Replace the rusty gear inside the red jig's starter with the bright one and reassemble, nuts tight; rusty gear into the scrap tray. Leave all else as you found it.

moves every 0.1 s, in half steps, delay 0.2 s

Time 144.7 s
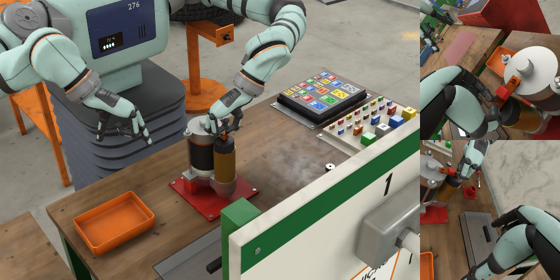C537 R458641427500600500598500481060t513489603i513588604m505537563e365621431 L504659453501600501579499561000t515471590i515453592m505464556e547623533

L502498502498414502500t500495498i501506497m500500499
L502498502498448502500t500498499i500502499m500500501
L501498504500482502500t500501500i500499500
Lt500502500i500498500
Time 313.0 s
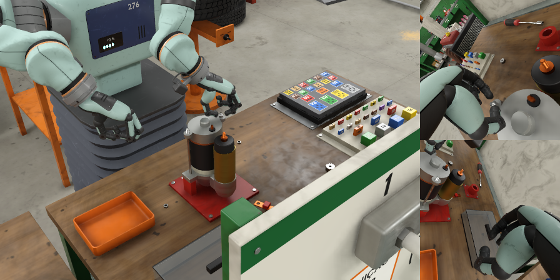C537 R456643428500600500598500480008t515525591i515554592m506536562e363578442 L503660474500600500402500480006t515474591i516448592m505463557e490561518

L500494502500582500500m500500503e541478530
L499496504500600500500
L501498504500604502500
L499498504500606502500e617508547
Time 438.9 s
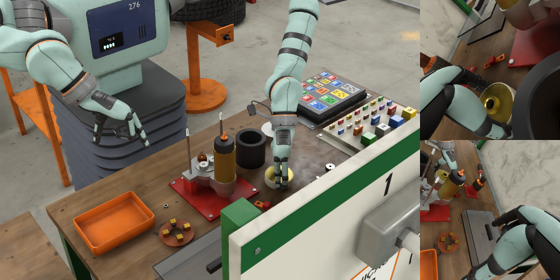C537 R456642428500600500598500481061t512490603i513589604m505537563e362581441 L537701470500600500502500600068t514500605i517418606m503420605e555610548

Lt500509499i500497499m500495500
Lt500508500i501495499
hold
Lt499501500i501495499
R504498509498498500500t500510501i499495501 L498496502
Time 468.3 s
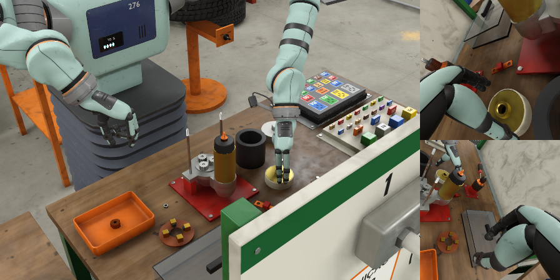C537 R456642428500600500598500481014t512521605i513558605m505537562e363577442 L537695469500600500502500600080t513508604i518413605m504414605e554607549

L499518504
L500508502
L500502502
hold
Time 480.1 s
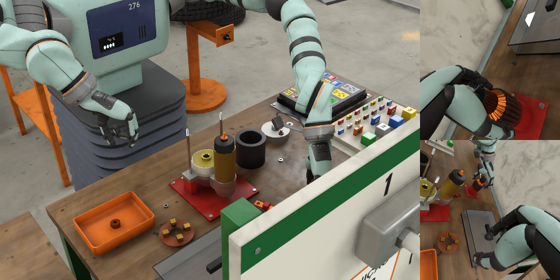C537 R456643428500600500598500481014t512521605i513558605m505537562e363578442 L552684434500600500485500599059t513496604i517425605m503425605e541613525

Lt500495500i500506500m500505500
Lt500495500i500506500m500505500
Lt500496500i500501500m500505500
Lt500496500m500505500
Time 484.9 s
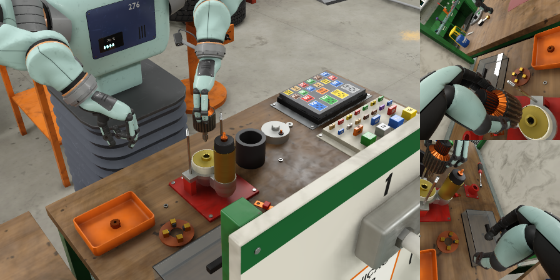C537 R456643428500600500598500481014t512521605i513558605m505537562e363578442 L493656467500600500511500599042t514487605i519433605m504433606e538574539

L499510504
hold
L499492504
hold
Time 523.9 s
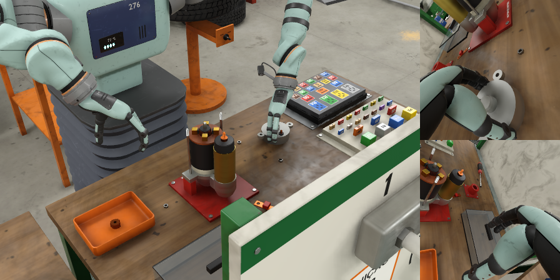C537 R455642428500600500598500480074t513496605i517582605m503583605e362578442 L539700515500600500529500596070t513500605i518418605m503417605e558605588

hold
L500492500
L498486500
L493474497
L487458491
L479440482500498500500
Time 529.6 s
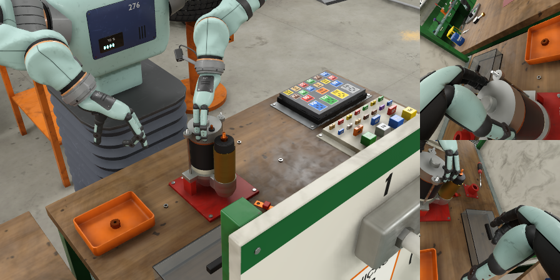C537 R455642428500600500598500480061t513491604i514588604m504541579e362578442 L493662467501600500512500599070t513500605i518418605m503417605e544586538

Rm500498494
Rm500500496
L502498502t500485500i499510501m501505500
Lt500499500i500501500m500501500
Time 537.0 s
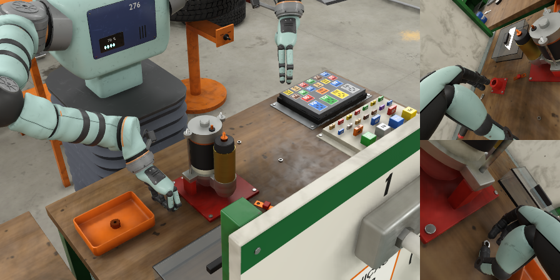C537 R470706448500600500576500435007t514525591i515554591m505537562e404617427 L539643495500600500502500600080t513510603i518411604m503410605e551584590

Rt500505500i500496501
Ri500495500
Ri501494500
Rt500502500i501494500
Rt500499500i500497500
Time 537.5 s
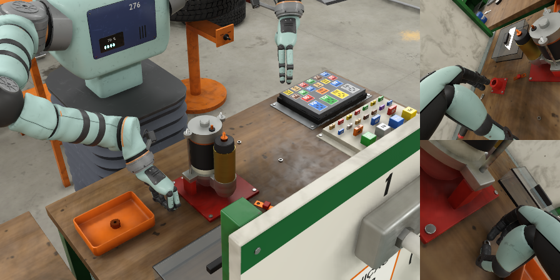C537 R470706448500600500576500435001t515529591i515549592m505536562e404617427 L539643495500600500502500600080t513510603i518411604m503410605e551584590

Rt500500498i500498498
Rt501502497i501497497m500500498
Rt501503498m500500497
Rt501505498i501496498
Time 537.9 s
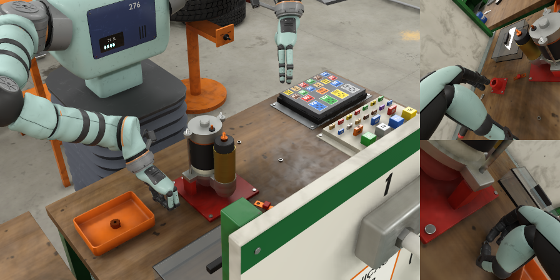C537 R470706448500600500576500435001t514528590i516547592m505536562e404617427 L539643495500600500502500600080t513510603i518411604m503410605e551584590

Rt500506498i500495498m500500497
Rt500507498m500500497
Rt501507497i501494497
Rm500500497
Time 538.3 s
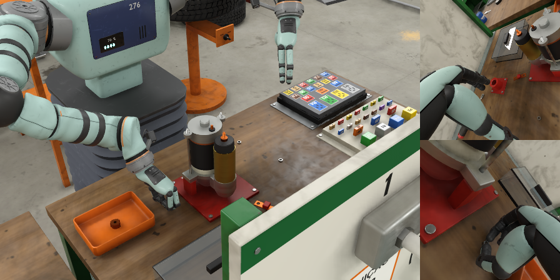C537 R470706448500600500576500435001t514529590i515547592m505537558e404617427 L539643495500600500502500600080t513510603i518411604m503410605e551584590

hold
hold
R500496500m500500498
R500492500
R500480502500502500500
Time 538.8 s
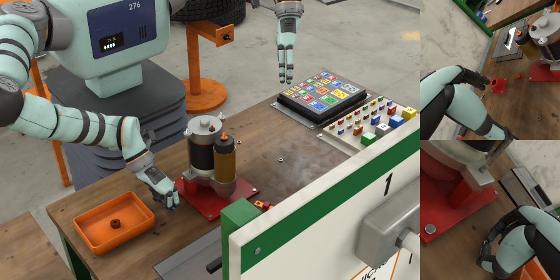C537 R470705447500600500576500435000t515529590i516547592m505537555e404617427 L539643495500600500502500600080t513510603i518411604m503410605e551584590

R499466504500504500500m500501499e504472501
R503446507500510500500e511458504
R506428509500516500500e509448504
R512414512500522500500e519442510
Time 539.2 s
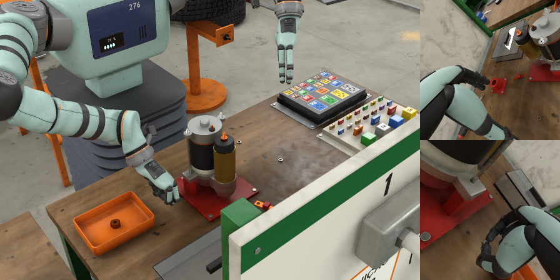C537 R470698448500600500574500432001t515529590i516547592m505537553e404611427 L539642495500600500502500600080t513510603i518411604m503410605e551584590

R516404513500528500500e526434515
R517400516500530500500e531424520
R515400515500532500500e531420528
R515402515500532502500
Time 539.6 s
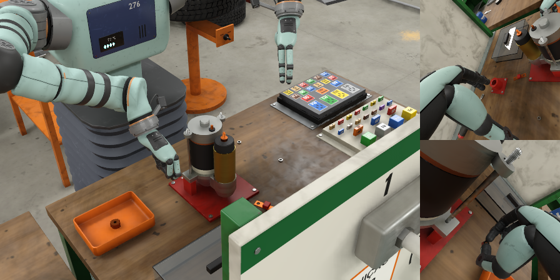C537 R474679451501600500559499419001t515529590i516547592m505538553e409597430 L539643495500600500502500600080t513510603i518411604m503410605e551584590

R517402516500534502500
R521418520500540500500
R524434523500546500500
R526460521500548500500
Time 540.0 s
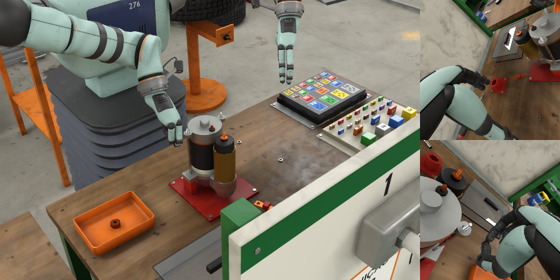C537 R478659454500600500535499406001t515529590i516547592m505538553e416579439 L539643495500600500502500600080t513510603i518411604m503410605e551584590

R526486521500548500500
R519502516500536500500
R508508510500522500500
R501508504500512500500
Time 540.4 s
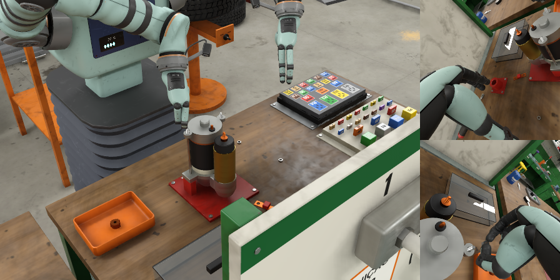C537 R484655458500600499503499400001t515529590i516547592m505538553e428572450 L540643496500600500502500600080t513510603i518411604m503410605e551584590

hold
hold
hold
hold
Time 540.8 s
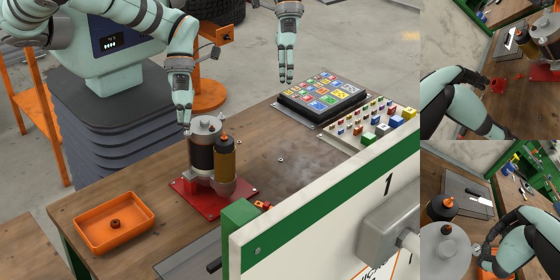C537 R484656459500600499497499400001t515529590i516547592m505538553e431572451 L539643495500600500502500600080t513510603i518411604m503410605e551584590

hold
hold
hold
hold
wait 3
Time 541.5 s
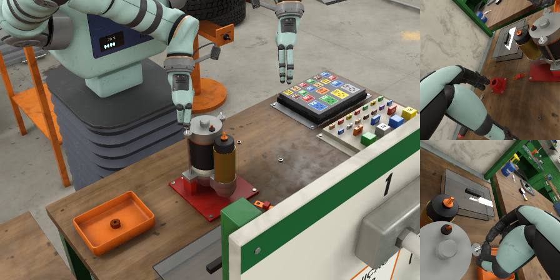C537 R484656459500600499498499400001t515529590i516547592m505538553e431572451 L539643495500600500502500600080t513510603i518411604m503410605e551584590

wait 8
R496498501
R496500501
R496502501
R496504501
R496506501
R498508500
R498510500
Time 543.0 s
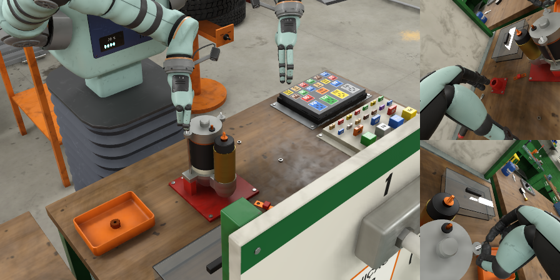C537 R484657459500600499498499400001t515529590i516547592m505538553e431573451 L539643495500600500502500600080t513510603i518411604m503410605e551584590

R496508499
R496504501
R498500502
hold
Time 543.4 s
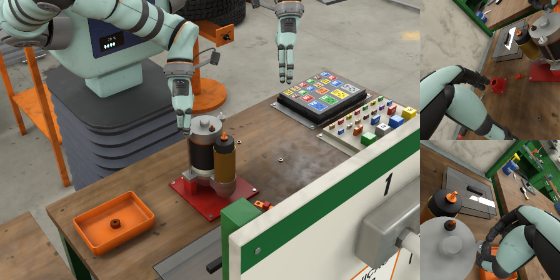C537 R484660459500600499498499400001t515529590i516547592m505538553e432574451 L539643495500600500502500600080t513510603i518411604m503410605e551584590

R497498504502506500500e508490514
R495500503502540502500e540444587
R495500503500574500500t501505498i501494497e565430641
R500494502496560497500t500502500i500497499e547462605
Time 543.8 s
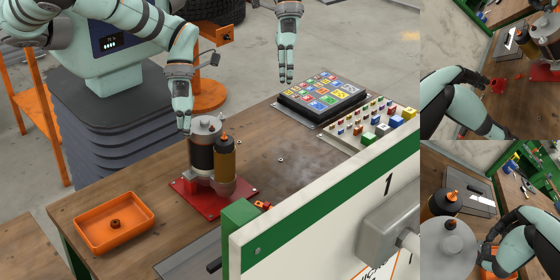C537 R484660459499600501492501400001t515529590i516548592m505538553e436568459 L539643495500600500502500600080t513510603i518411604m503410605e551584590

R500494502498524498500t499500500i500500501
Rt500498500i500500499
Rt499496500i500501499
R498498500500500500500t500496500i500503499
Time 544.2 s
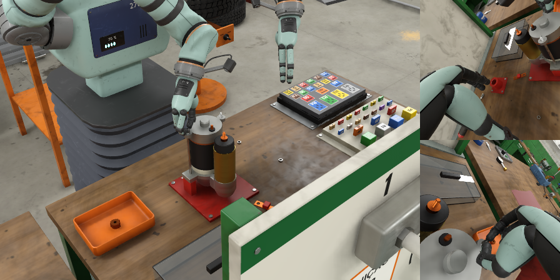C537 R484660459500600500459500409000t515530590i515549593m505538553e442563472 L539643496500600500502500600080t513510603i518411604m503410605e551584590

Rt500496501i500505500m500500501
Rt500498501m500499505
R496498501500498500500i499502500m500499506
R496498499500464500500m500499506
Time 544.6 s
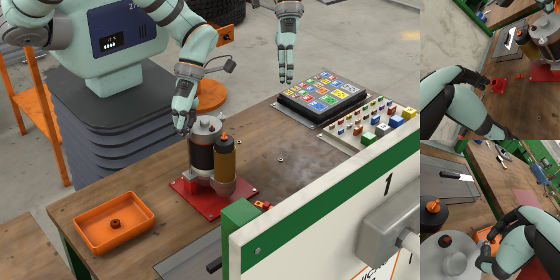C537 R484660459500600500459500409006t515526590i515552592m505538554e442564472 L539643496500600500502500600080t513510603i518411604m503410605e551584590

R498498500500422500500m500500505
R498500502500400500500
R496498501500396500500
R498496502500396498500
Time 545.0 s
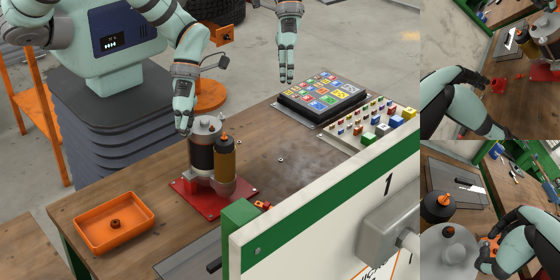C537 R484660459499600500496500400007t515525591i515553592m505536561e435562465 L539643495500600500502500600080t513510603i518411604m503410605e551584590

R498498500500394498500
R498498498500394500500
R496498497502396500500
R496498499502394498500
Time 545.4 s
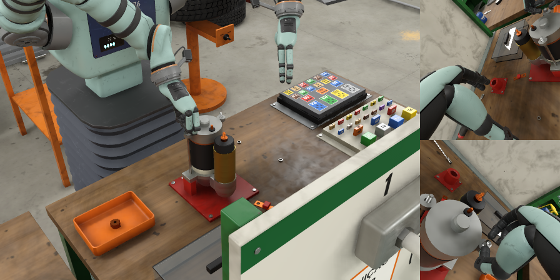C537 R484660459499600500569500428007t515525591i515553592m505537562e417568447 L539643495500600500502500600080t513510603i518411604m503410605e551584590

R496498501502396500500e456504486
R498498502502414500500e501464527
R504496503503436496500
R506492499499450496500e578430592
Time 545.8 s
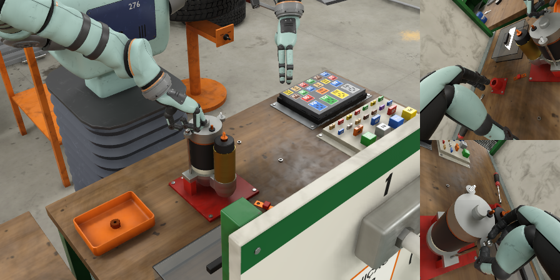C537 R484661459498600500600502497007t515525591i515553592m505537562e408568443 L539643495500600500502500600080t513510603i518411604m503410605e551584590

R507488495497454495500e548472548
R497498504500442500500e529506508
R494500501502418500500e525526486
R492500499502402502500e519546467
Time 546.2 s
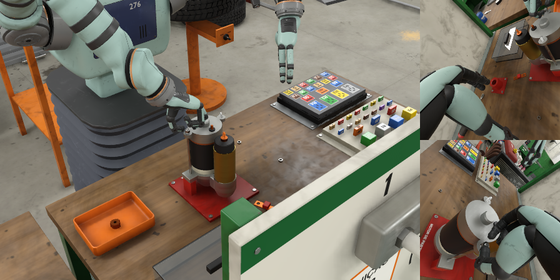C537 R485660460501600499593499537007t515525591i515553592m505537562e419560455 L540643496500600500502500600080t513510603i518411604m503410605e551584590

R496500501500396502500e515562454
R498498502498414500500t500505500i501495500e514558460
R496498499498456500500
Ri501495500
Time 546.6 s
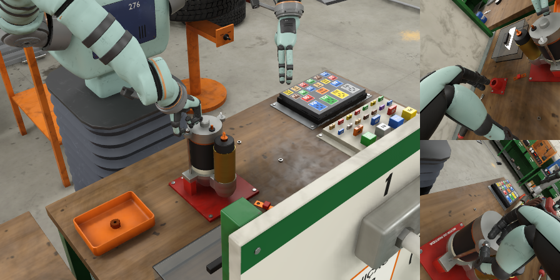C537 R485660459500600500547500588007t515525591i515553592m505537562e422570447 L539643495500600500502500600080t513510603i518411604m503410605e551584590

Rt500503500i500494500
Rt500498499i500499499
Rt500500498i500498498
Rt501502498i501497497m500500498
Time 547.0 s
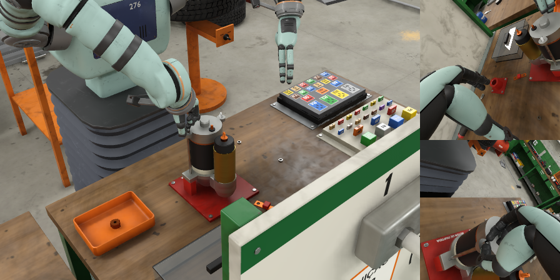C537 R485660459500600500536500593000t514529591i515548593m505537562e422571447 L539642496500600500502500600080t513510603i518411604m503410605e551584590

Rm500500497
R498498500500520500500t501504499i501495498e484504489
R498498500500562500500i501494497m500500497e455498479
R498496502500572500500t500505498m500500497
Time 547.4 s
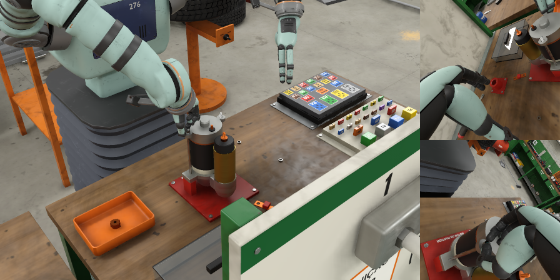C537 R485660459500600499538500592001t515529590i516548591m505537560e421571446 L539643495500600500502500600080t513510603i518411604m503410605e551584590

R498496502502542498500t500506498i501494497
R498498502t500506497m500500497
R498498502500502500500i501493497
hold
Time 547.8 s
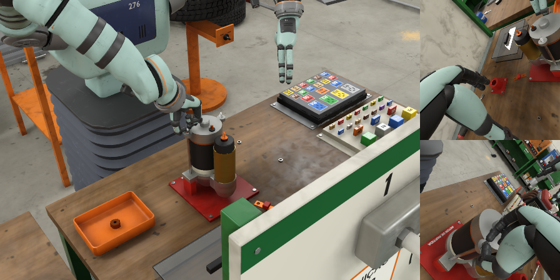C537 R485660459500600500570500572001t515529590i516547592m506537557e415569445 L539642495500600500502500600080t513510603i518411604m503410605e551584590

Rm500500498
hold
hold
R498498500500544500500
R498498500500588500500t501507497i501494497m500501499
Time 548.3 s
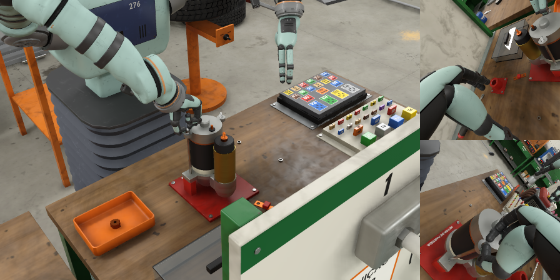C537 R485660459500600500570500572001t515528590i515547592m506537554e415569445 L539643495500600500502500600080t513510603i518411604m503410605e551584590

R498498500500604500500
R496498499500606500500
R496498499500606500500
R498498500500606500500e551468565
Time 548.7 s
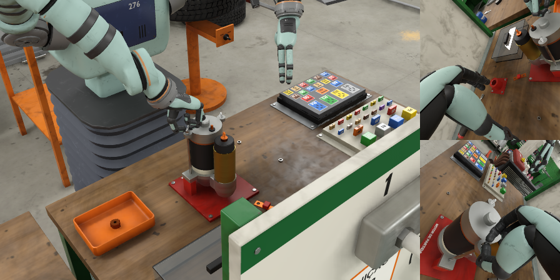C537 R485660459500600500598500518001t515528590i515547592m506538553e415560452 L539642495500600500502500600080t513510603i518411604m503410605e551584590

R498498500498606500500e557480562
R498498500498606500500e551498540
R496498499500606500500e548512523
R496500501500606500500e558512537
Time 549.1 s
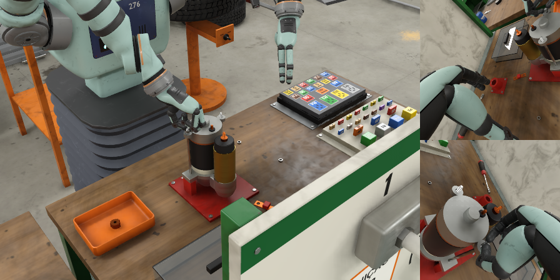C537 R485660459500600500581500442001t514528591i515547592m506538553e425556463 L539643496500600500502500600080t513510603i518411604m503410605e551584590

R496500501500606500500
R495500503500606500500
R495500503500606500500
R497500504500598500500t500505498i501496498
